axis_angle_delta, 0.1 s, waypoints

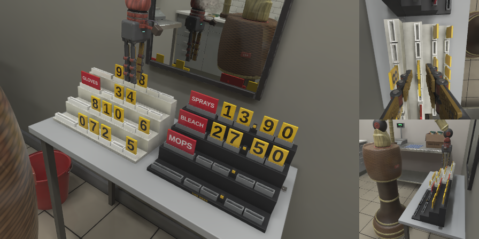R 610 261 975, 1 1 -100, -96 -27 -1, 30. Base. Camera 131 -399 1272, 65 58 -49, 71 -69 13

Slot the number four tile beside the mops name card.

position: 0.0 0.7 -1.0; rotation: 0.84 0.29 0.46 0.7
base: 0.0 0.0 0.0
